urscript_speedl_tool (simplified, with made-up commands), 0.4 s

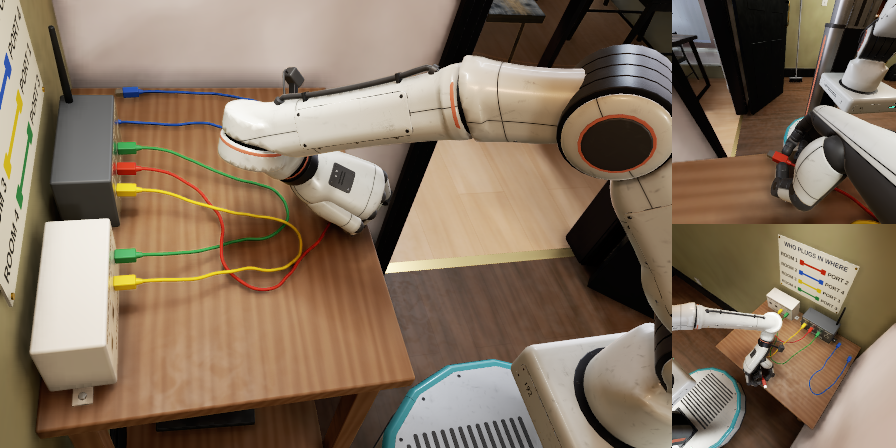R 134 718 667, 8 87 49, 98 3 -22, 3, tips 24 48 155, 25 83 157, 9 61 105, -14 57 94, -30 56 85. Base. Camera 717, 12 76 64, 99 -16 0

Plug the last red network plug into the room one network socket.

speedl(in_tool([0.000, 0.000, 0.000, 0.00, 0.00, 0.00]), a=5)
rq_move(255)
set_thumb([0.004, 0.034, -0.017])
set_index([0.007, -0.030, -0.020])
set_middle([0.000, 0.000, -0.015])
set_ring([0.000, 0.000, -0.012])
set_little([0.001, 0.003, -0.013])
set_base([0.000, 0.000, 0.000])
